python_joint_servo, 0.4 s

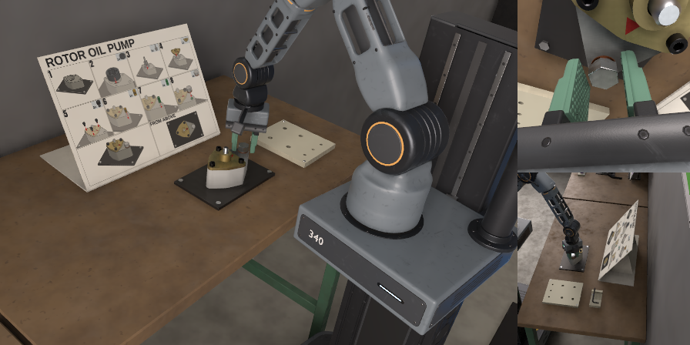R joints 92 35 116 1 29 -139, 49 -404 79, 0 -1 -100, 73 -69 1, 33. Torso joints 591. Base. Camera 832 405 737, -61 -58 -55, -74 66 11
arm.servo_j([1.599, 0.604, 2.027, 0.010, 0.506, -2.420])
arm.gripper.move(0.033)
torso.move(0.591)
base.move(0.000, 0.000, 0.000)

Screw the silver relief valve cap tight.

arm.gripper.move(0.000)
